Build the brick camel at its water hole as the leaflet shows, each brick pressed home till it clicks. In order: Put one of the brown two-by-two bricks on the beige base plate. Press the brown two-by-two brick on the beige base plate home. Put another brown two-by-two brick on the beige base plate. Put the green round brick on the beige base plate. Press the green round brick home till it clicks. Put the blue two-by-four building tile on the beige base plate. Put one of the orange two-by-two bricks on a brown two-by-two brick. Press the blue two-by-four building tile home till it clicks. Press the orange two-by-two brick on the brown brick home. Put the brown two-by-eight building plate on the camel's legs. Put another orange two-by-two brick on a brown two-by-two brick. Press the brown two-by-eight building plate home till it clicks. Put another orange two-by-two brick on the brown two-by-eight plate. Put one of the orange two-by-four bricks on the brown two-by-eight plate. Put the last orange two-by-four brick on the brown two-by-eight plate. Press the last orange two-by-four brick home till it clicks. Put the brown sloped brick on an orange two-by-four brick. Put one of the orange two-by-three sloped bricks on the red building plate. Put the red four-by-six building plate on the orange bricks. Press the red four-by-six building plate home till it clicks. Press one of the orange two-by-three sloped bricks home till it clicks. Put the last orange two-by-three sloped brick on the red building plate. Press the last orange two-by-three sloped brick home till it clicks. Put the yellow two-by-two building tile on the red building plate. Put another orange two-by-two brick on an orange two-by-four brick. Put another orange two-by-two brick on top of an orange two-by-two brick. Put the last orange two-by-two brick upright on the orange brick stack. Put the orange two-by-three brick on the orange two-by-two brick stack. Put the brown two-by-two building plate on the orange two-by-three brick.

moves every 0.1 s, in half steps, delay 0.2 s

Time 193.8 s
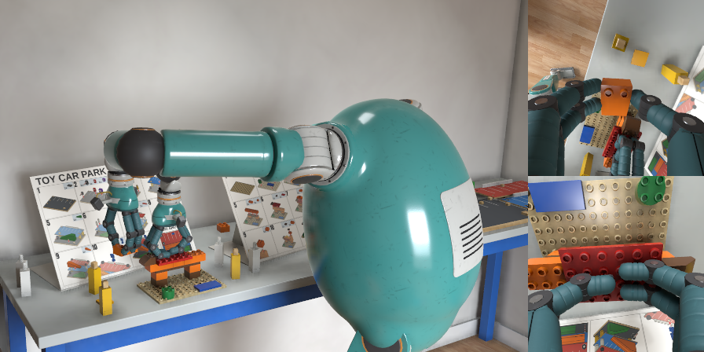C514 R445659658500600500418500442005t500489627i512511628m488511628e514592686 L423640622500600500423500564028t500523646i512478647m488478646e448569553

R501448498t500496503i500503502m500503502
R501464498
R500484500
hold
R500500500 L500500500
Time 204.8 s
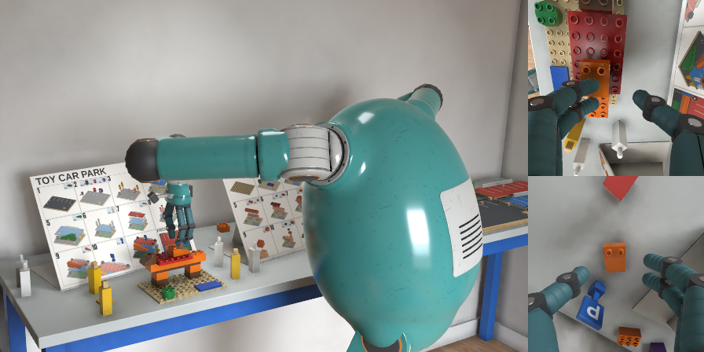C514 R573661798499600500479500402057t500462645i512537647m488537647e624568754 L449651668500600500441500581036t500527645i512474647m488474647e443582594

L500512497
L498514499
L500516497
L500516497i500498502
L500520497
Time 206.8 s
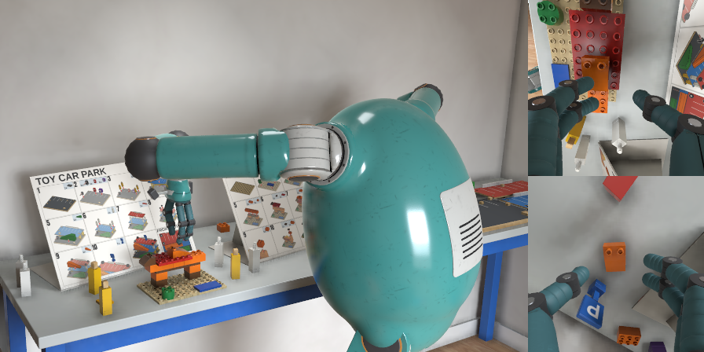C514 R573661798499600500479500402057t500462645i512537647m488537647e624568754 L450648668500600500441500581037t500527645i512472648m488474647e443581594

R500504500t500504500i500496500m500496500
R502516501498500499500t500505500i500495500m500495500
R503532503t500505500i500495500m500495500
R503544503t500505500i500495500m500495500
R502548501t500505500i500495500m500495500
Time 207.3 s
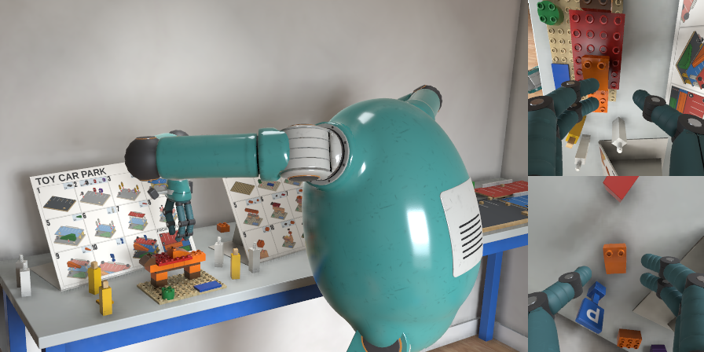C514 R574665798500600500478500402048t500467646i512533647m488532647e623570754 L449648668500600500441500581036t500527645i512474646m488474647e443581594

R500542500t500505500i500495500m500495500
R500530500t500505500i500495500m500495500
R500516500t500505500i500495500m500495500
Rt500505500i500495500m500495500
Rt500505500i500495500m500495500
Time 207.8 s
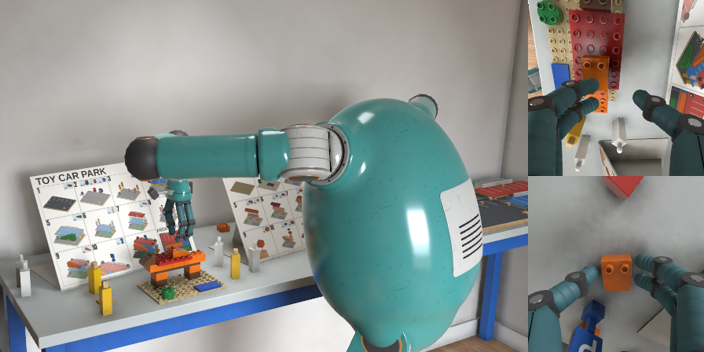C514 R574674798500600500478500402034t500474646i512526647m488525647e621576755 L449648668500600500441500581036t500527645i512474646m488474647e443581594

Rt500505500i500495500m500495500
Rt500501500i500495500m500495500
Rt500503499i500498499m500498499
Rt500506498i500496499m500496499
Ri500497499m500497499
Rt500507498i500496499m500496499
hold
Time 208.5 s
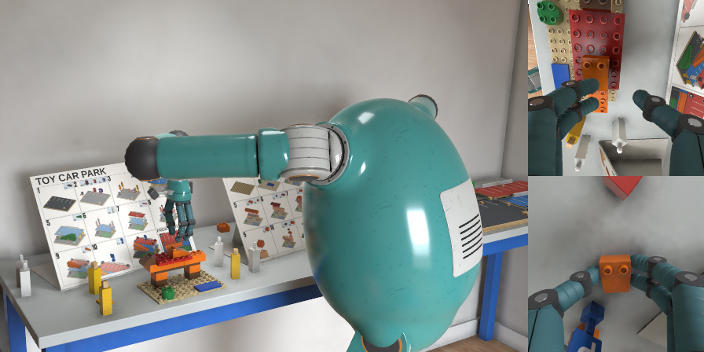C514 R574673798500600500479500402028t500477646i512522647m488522647e621576755 L449648668500600500441500581036t500527645i512474646m488474647e443581594

R500498500 L500498500t500504500i500495500m500496500
R500482500 L500484497t500511500i500489500m500489500
R500460500 L498468490
R500432500500498500500 L488466458
R500410500498496499500 L479476424
R500396500500494500500 L473486403501500498500e497474402
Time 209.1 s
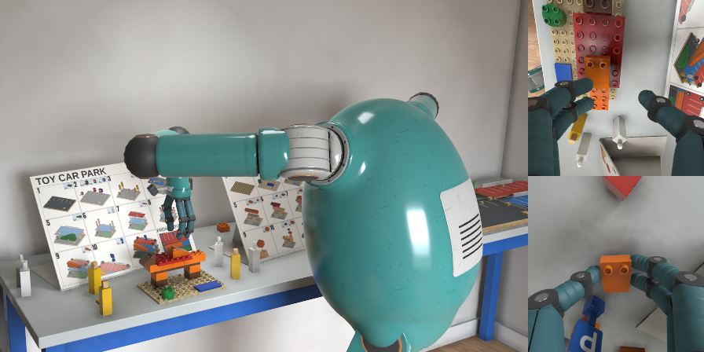C514 R574667798500600500479500402028t500477646i512522647m488522647e623571754 L449643666500600500441500581054t500536645i512465647m488465647e442578590

R498392499500494500500 L471492396
R500392497498492499500 L470496394
R500390497500492500500 L470498394
R495392488500492500500 L470502394
R491398471498492499500 L471502396
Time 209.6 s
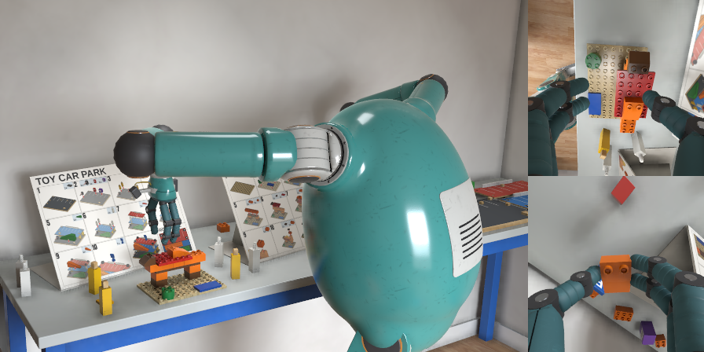C514 R574635798500600500485500401028t500477646i512522647m488522647e628556750 L440640636500600501441500581057t500538645i512464646m488463647e445571561

R485414447498490499500 L471500399
R477436425500490500500 L473500406
R471466409500490500500 L480500428
R466488399498490499500 L487500454
R457500400497490500500 L493500478
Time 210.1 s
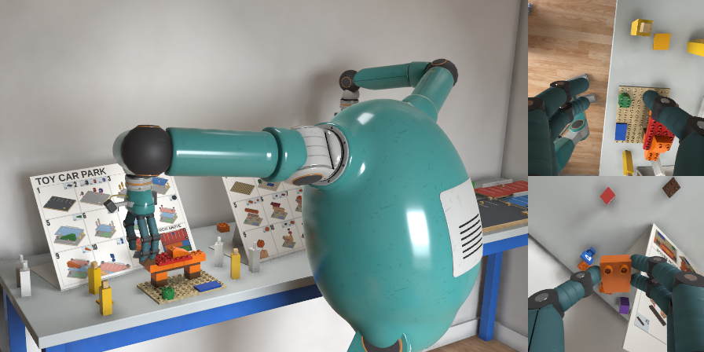C514 R569615784500600501493501400028t500477646i512522647m488522647e632546744 L434640611500600501441500581057t500538645i512464646m488463647e455564540

R449502403497490500500
R441502407499490502500
R438500410500490500500
R435500413498488499500e446546544
R431502414497488500500e431552546
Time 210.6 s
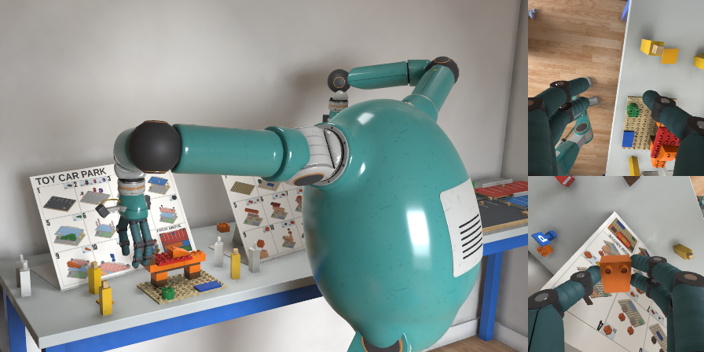C514 R554615754501600500504500400028t500477646i512522647m488522647e628551748 L433640607500600501441500581057t500538645i512464646m488463647e456563539

R428500415499488502500e412554543
R429502417500488500500 L498502499
R427500419500488500500
R426500418499488502500
R425502419499488502500
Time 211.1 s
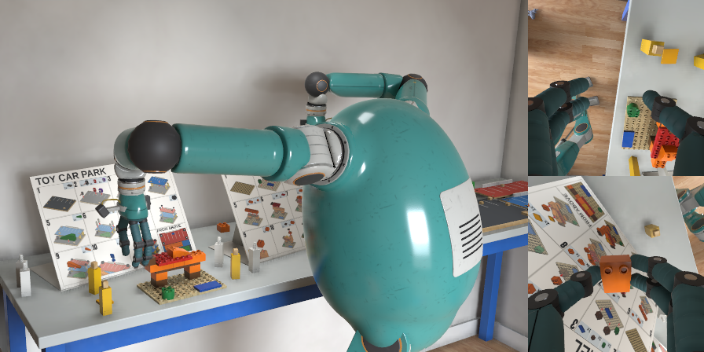C514 R537615733501600500515500401028t500477646i512522647m488522647e603565759 L433640607501600500441500581057t500538645i512464646m488463647e456563539

R425502419499488502500
R425500419500490500500e377514484
R425500419500488500500e383490473
R423500421499488502500e390486466
R423500421499488502500e393498458
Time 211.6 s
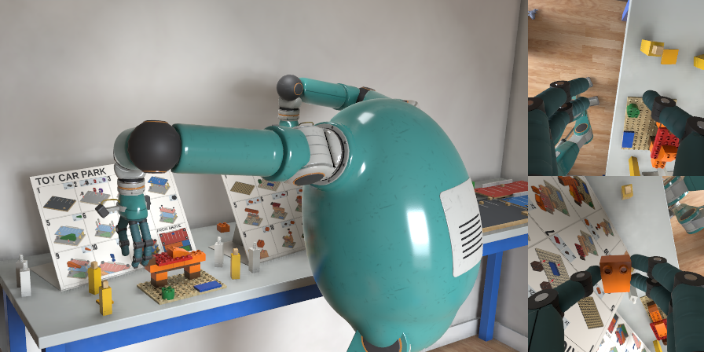C514 R516615710501600500525500403028t500477646i512522647m488522647e569570757 L432640607500600500441500581057t500538645i512464646m488463647e456562539

R423500423499488502500e397504448
R423500423499490502500e405500442
R421502424499490502500
R419500425500488500500
R417500428500488500500
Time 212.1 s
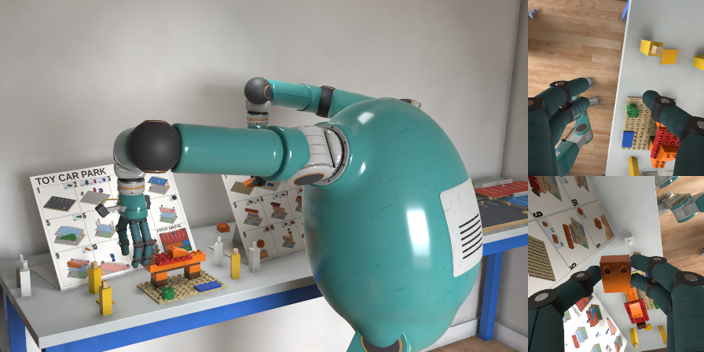C514 R494615689500600500536500407028t500477646i512522647m488522647e541570742 L432640607500600500441500581057t500538645i512464646m488463647e456562539

R414500431499490502500
R411500434499490502500
R408500439500490503500
R403500448500490503500
R400502456499492502500
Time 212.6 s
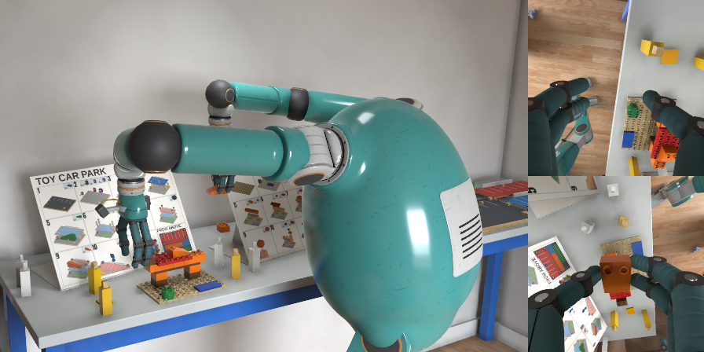C514 R471615669501600500545499411028t500477646i512522647m488522647e521569718 L432640607500600500441500581057t500538645i512464646m488463647e456562539

R409514464499492502500
R418528469500492503500
R435550478500492503500
R455578485499492504500
R474598493500494503500
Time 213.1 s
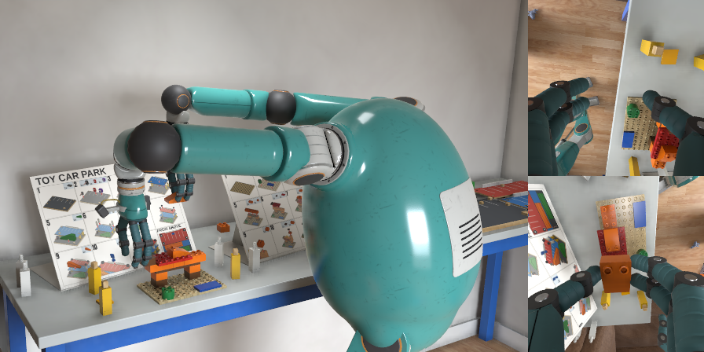C514 R447620658502600500552499415028t500477646i512522647m488522647e512569690 L432640607500600500441500581057t500538645i512464646m488463647e456562539

R489602501502494501500
R497588500499494502500
R500564500499496502500
R499538502
hold
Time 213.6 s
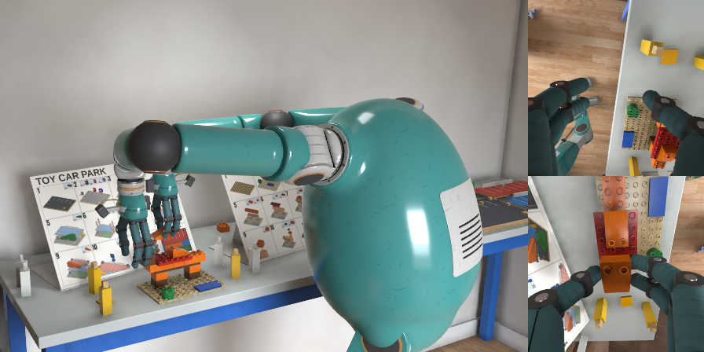C514 R442644657501600500557499418028t500477646i512522647m488522647e512582683 L432640607501600501441500581057t500538645i512464646m488463647e456562539

hold
R500500500
hold
hold
R501506496
R501512493500498500500
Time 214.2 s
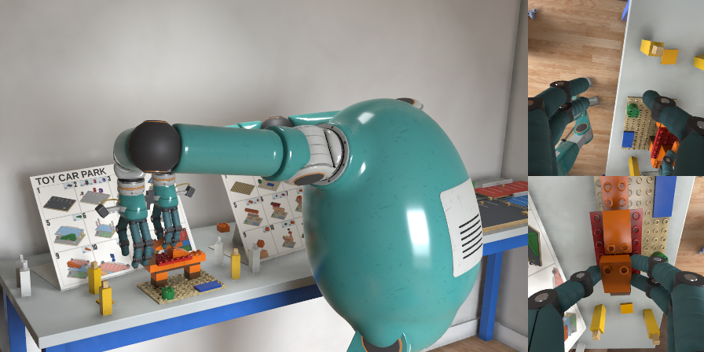C514 R442647657500600500558500418028t500477646i512522647m488522647e512583683 L432640607500600501441500581057t500538645i512464646m488463647e456562539

R502518494
R501520498
R500518500
R500514500
R502510501
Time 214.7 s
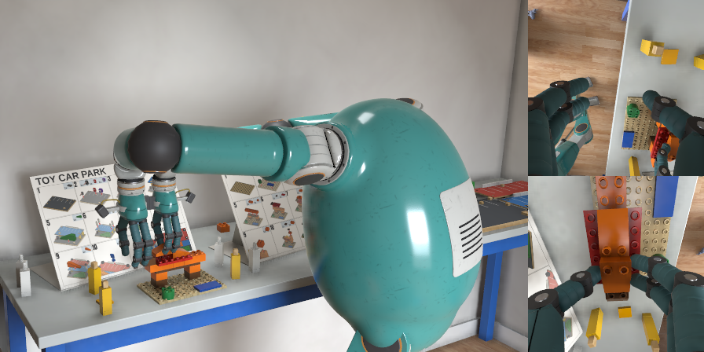C514 R442652656501600500558500419028t500477645i512522647m488522647e512585681 L432640607501600501441500581057t500538645i512464646m488463647e456562539

R502506501
R500502500
R500502497
R498502499
hold
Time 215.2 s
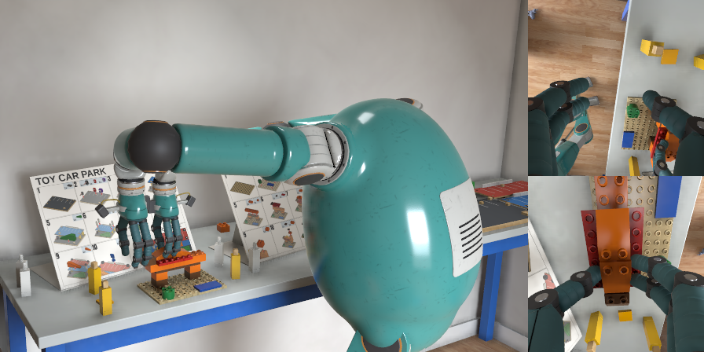C514 R443653656501600500558500419028t500477645i512522647m488522647e512586681 L432640607501600501441500581057t500538645i512464646m488463647e456562539

R499502502
hold
R499504502
R500506500
hold
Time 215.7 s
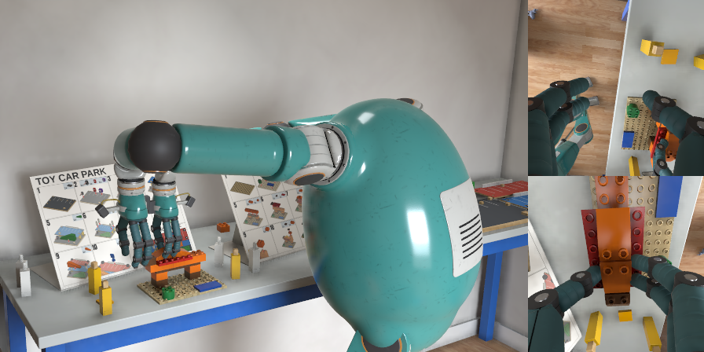C514 R442654656501600500558500419027t500478645i512522647m488522647e512586680 L433640607500600501441500581057t500538645i512464646m488463647e456562539

hold
R500502500t500504499
R500498500t500501500i500499500m500499500
R500498500t500499500i500501500m500501500
R500496500t500498500i500502500m500502500
R500486500t500497500i500504500m500503500
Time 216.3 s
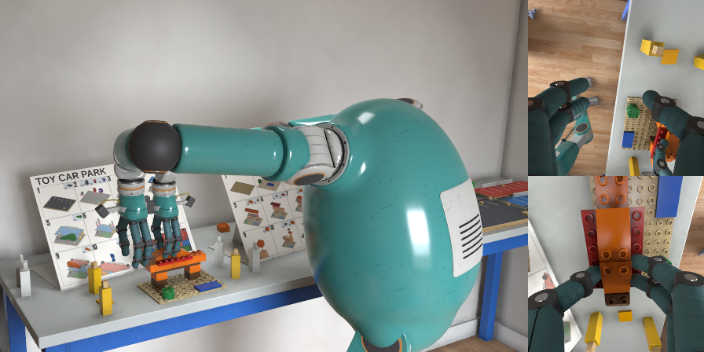C514 R442653656501600500558500419029t500477646i512523647m488523647e512586680 L432640607501600501441500581057t500538645i512464646m488463647e456563539

R500474500t500496500i500505500m500505500
R500470500498500499500t500495500i500505500m500505500
R500474500
R500484500
R500494500
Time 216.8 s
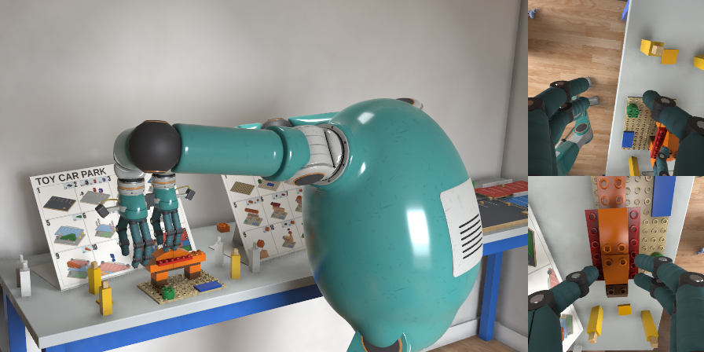C514 R442647656501600499558499419041t500471646i512529647m488529647e512583682 L432640607500600501441500581057t500538645i512464646m488463647e456562539

hold
hold
R490500505t500503499i500498499m500498499
R479500506502500501500t500507499i500494499m500494499
R480502504t500503499i500498499m500497499 L500500500
R489502504t500507498i500494499m500494499e504490440
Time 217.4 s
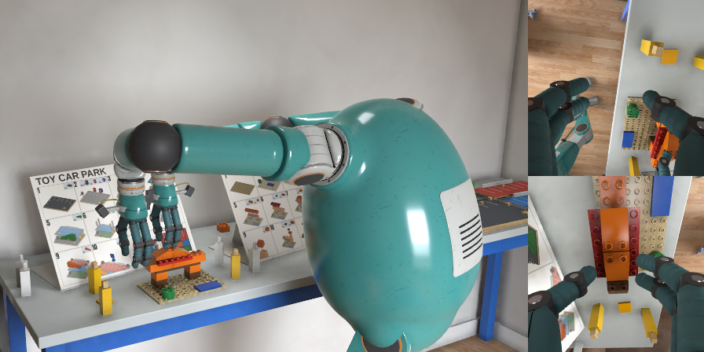C514 R440647657501600500558499419037t500473645i512527646m488527646e512582676 L432640607500600500441500581057t500538645i512464646m488463647e456562539

Rt500498501i500500501m500501501e502494470
Ri500501501m500501501
hold
Ri500501500m500501500
hold
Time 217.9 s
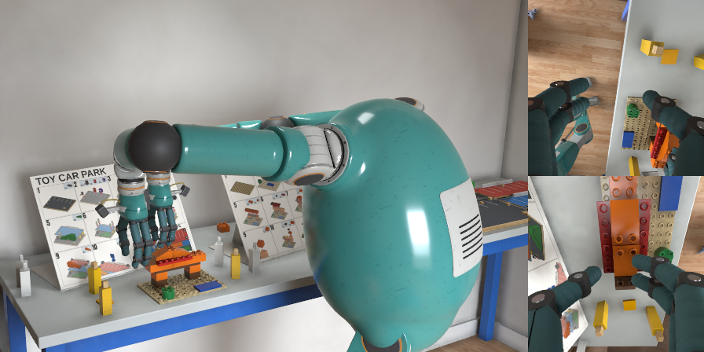C514 R439647657500600500558500419034t500474645i512525647m488525647e512580668 L432640607501600501441500581057t500538645i512464646m488463647e456563539

R500496500t500496500i500504500m500505500 Lt500496500i500503500m500504500
R500480500t500489500i500511500m500511500e496492526 Lt500494499i500505499
R502460501e495482546 Lt500497500i500503500
R502432504500504500500e495468549 Lt500493499i500506499m500506499
R503410505500508500500e496456541 Lt500501501i500500501m500501500
R508400509500512500500e497450540
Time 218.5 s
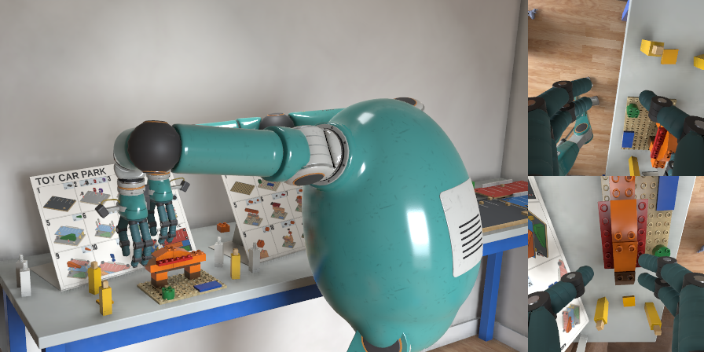C514 R439638658500600500557500418055t500463646i512536647m488535647e511576676 L432640607500600501441500581048t500533645i512468646m488467646e456562539

R511394515500514500500m500501500 L500500503
R516394522500514500500 L504504517t500501500i500499500
R522400530500514500500 L507506535m500499500
R530406542498516499500 L508508558
R537414555498516499500 L513512577e465526562
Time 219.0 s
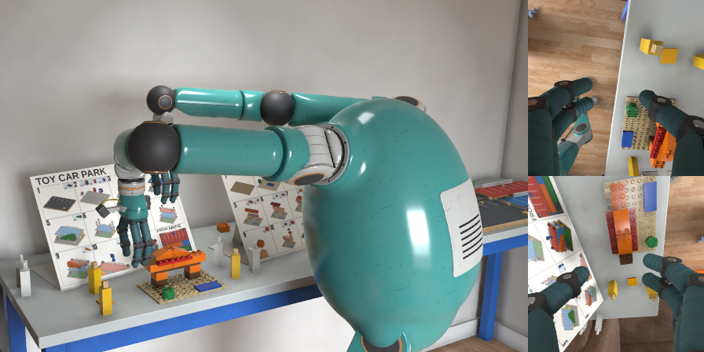C514 R442610662499600500547501412057t500462646i512537647m488537647e512562689 L433641611501600501441500581049t500534646i512467647m488468647e454564541

R545430568500518500500 L517514591
R552446574500518500500e535472597 L516514595499500502500
R559466582498518499500e546472603 L517514597
R560478586500518500500e557470599 L517510597
R562488588500520500500e565476593 L515506592
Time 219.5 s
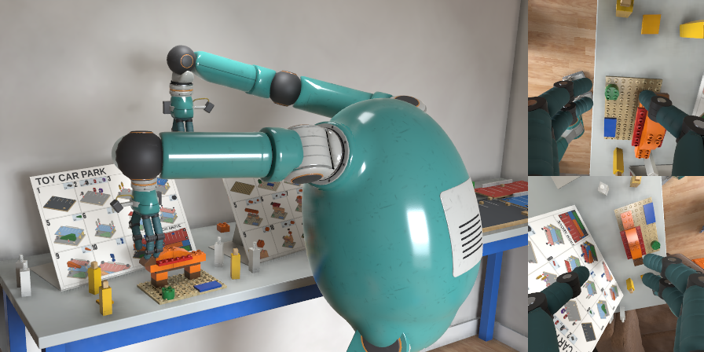C514 R455592681499600500531500405057t500462646i512537647m488537647e521554713 L437645635500600500441501581050t500534646i512467647m488467647e445573562

R563498589498520499500e566492586 L514508581
R562502590498520499500e565504580 L512506560
R560500589500520500500e569504573 L507500541
R562502588500522500500e573504566 L503502518
R562498588500522500500 L500498506
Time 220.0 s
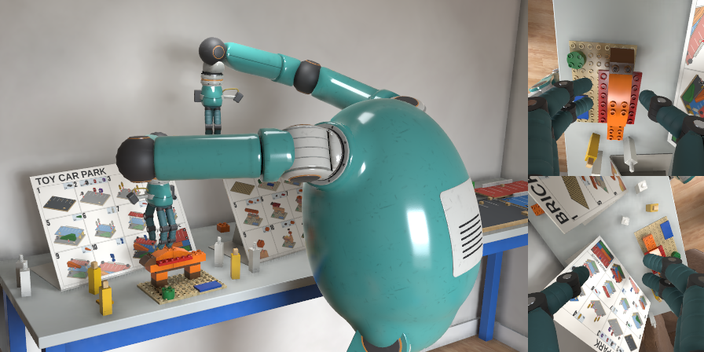C514 R471591704498600500514500401057t500462646i512537647m488537647e539551737 L440646653500600500441501581050t500534646i512467647m488467647e442578580

R563498589500520500500
R562502590500522500500
R560500589500522500500
R562500588500522500500
R563500589500522500500e577498527
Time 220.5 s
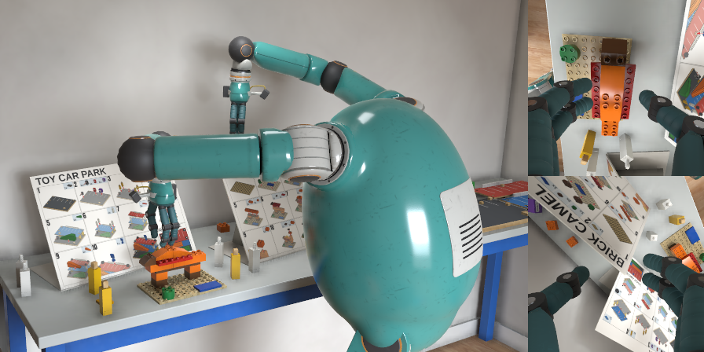C514 R490591731497600500491500400057t500462646i512537647m488537647e560553751 L441646655500600500441500581050t500534646i512467647m488467647e442578581

R562500590500522500500e577494521
R560498589502522501500
R562502588501522498500
R562498588500522500500
R560500589502522501500
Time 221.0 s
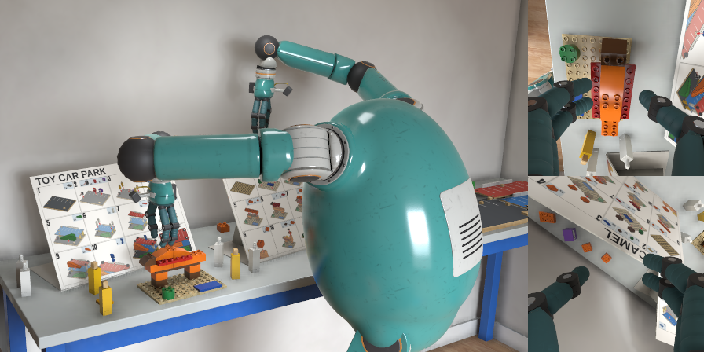C514 R505591753496600501472500404057t500462646i512537647m488537647e581553757 L441646655500600500441500581050t500534646i512467647m488467647e442578581

R562500590502522501500
R562498590502522501500
R560498589500522500500e542494497
R562502588501522498500
R562510588503520500500
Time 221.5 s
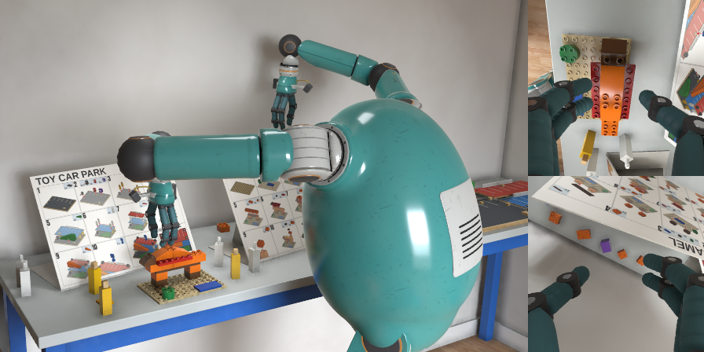C514 R522590778495600502453499412057t500462646i512537647m488537647e595553758 L441646655500600500441500581050t500534646i512467647m488467647e442578581

R560524586502520501500
R554540581502520501500
R549558572503520500500
R543574561503520500500
R535586551502518501500
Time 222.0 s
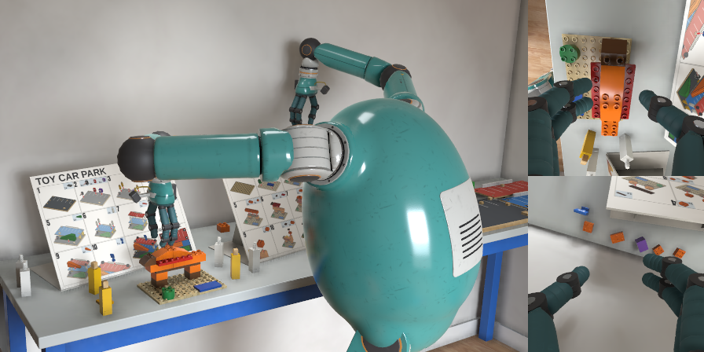C514 R540599803496600503435500424057t500462646i512537647m488537647e602556758 L441646655500600500441500581050t500534646i512467647m488467647e442578581

R529596540500518500500
R522602532500518500500
R516604524502516501500
R513604519503516500500
R510606513503516500500
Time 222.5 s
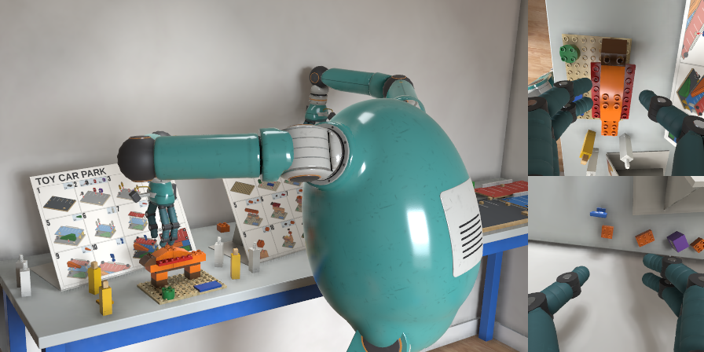C514 R547623813496600504424500435057t500462646i512537647m488537647e603565759 L441646655500600500441500581050t500534646i512467647m488467647e442578581

R508608509502514501500e492536503
R505604507502512501500
R503592505502510501500
R502570501500508500500
R500546500500506500500
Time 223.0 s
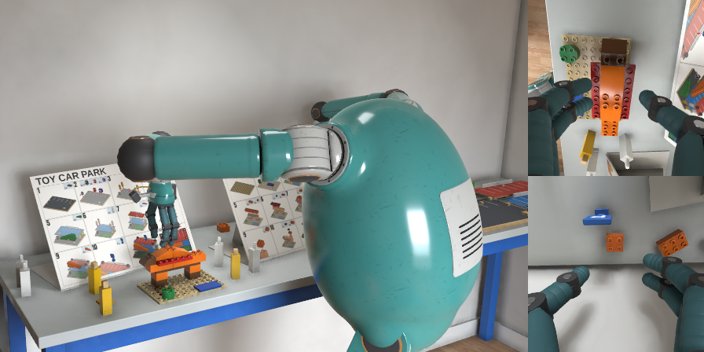C514 R549652817496600506416500446057t500462646i512537647m488537647e600577760 L441646655500600500441500581050t500534646i512467647m488467647e442578581

R500522500
hold
hold
hold
L490504505t500495500i500505500m500505500
L484508510
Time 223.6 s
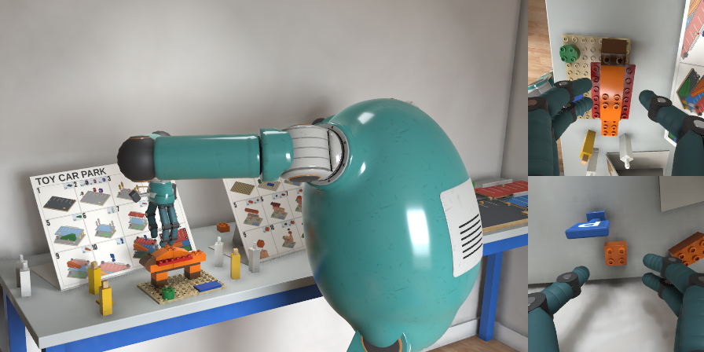C514 R549660817497600506414500449057t500462646i512537647m488537647e599580760 L441646655500600500441500581050t500534646i512467647m488467647e442578581

L481510513t500495500i500505500m500505500
L481512513i500502500m500502500
L488514508t500491498i500507499m500506499
L496516502t500497499i500502499m500502499
L500514500t500492498i500506499m500506499
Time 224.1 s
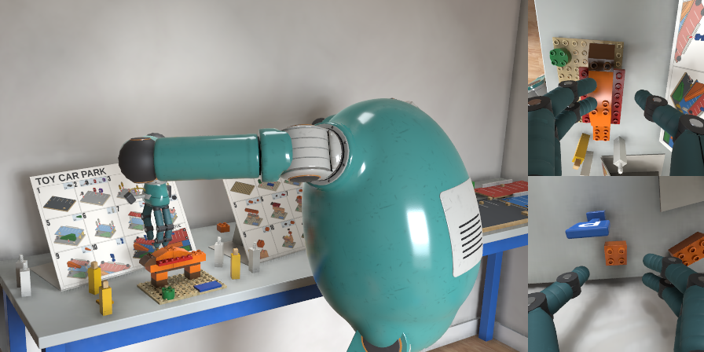C514 R549660817497600506414500449057t500462646i512537647m488537647e599580760 L436649658500600500441500581037t500527645i512473647m488473646e442580584

L501512498t500503501i500499501m500499501
L500510500i500499501
L500508500500502500500
L501512498i500499500m500497501
L501516498m500496501
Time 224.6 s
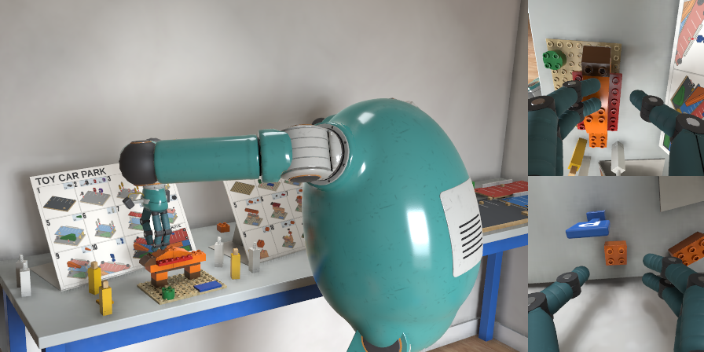C514 R549660817496600506414500449057t500462646i512537647m488537647e599580760 L436651658500600500441500581034t500526645i512475647m488476646e442581584

L501518498m500495502
L503518497m500494503
L503520497m500493504
L501524498m500492504
L500526497m500491505
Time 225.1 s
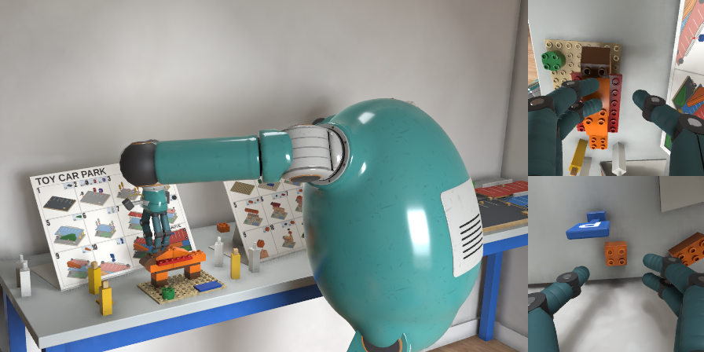C514 R549660817496600506414500449057t500462646i512537647m488537647e599580760 L436652657501600500442500581034t500527646i512474647m488478644e443581584

L503528497m500491505
L503530497m500490505
L504532498m500489506
Lm500487506
L504528498m500486506
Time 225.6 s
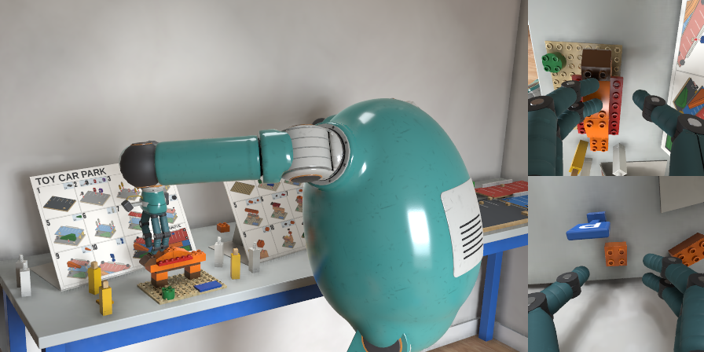C514 R550660816497600506414500449057t500462646i512537647m488537647e599580760 L436653657501600500442501581033t500527646i512475647m488478644e443582584

L504512501i500499500m500485507
L505492504m500484507
L505480504m500483506
L502476501
L500480500m500503498
Lm500510496
